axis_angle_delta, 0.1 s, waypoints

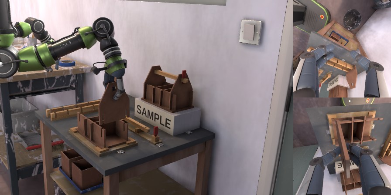R 395 -381 207, 9 16 -98, -3 99 15, 0, tips 0 -9 144, 12 7 146, -12 8 146. L 419 270 183, 9 -15 -98, 88 48 0, 40, tips 0 29 145, 12 -28 147, -12 -28 147. Base. Camera -183 -1322 553, 58 75 -30, 80 -60 3

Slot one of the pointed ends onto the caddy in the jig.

right position: 0.0 0.0 -0.7; rotation: -0.35 -0.02 0.94 0.7; thumb: 0.0 2.6 -1.6; index: 0.0 -2.4 -1.3; middle: 0.0 -2.3 -1.3
left position: 0.0 0.1 0.0; gripper: 4.0; thumb: 0.0 0.0 0.0; index: 0.0 0.1 0.0; middle: 0.0 0.0 0.0
base: 0.0 0.0 0.0
